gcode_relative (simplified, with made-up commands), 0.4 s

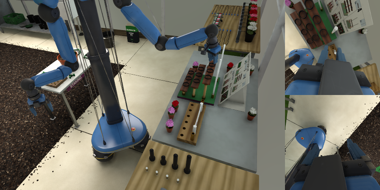R 264 -451 221, 0 0 -100, 0 -100 0, 94. L 424 692 391, -5 26 -96, 98 20 0, 30. Base. Camera 1339 -50 1097, -73 19 -66, 32 94 -8

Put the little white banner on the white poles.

M100 (base) 59.8 -4.8 -4.3
